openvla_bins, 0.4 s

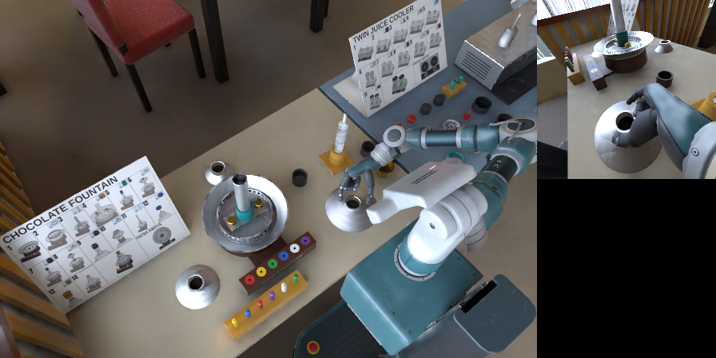R 266 61 1309, -8 96 25, -99 -11 11, 46, tips 15 5 125, 15 88 125, 6 43 74, -10 40 66, -21 40 59. Base. Camera 1222, -3 -51 -86

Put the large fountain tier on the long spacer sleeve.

129 134 137 127 128 128 74 128 135 128 128 122 128 128 128 128 128 128 128 128 128 128 128 128 128
